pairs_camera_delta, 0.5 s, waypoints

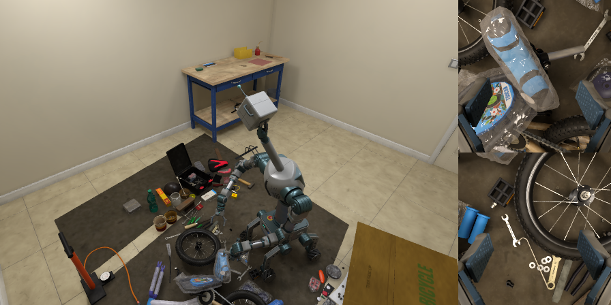R -94 593 2052, -18 98 10, -97 -19 15, 96. L 14 761 1811, -19 59 79, 92 38 -6, 96. Base. Camera 1966, 2 -80 -59

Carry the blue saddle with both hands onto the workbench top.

R: position x=+32 y=+88 z=-90 rotation rx=-11.9 ry=-29.4 rz=-6.7 | L: position x=-6 y=+40 z=-20 rotation rx=+11.2 ry=-21.0 rz=-13.7 | base forward=+0 left=+0 turn_left=+0.0
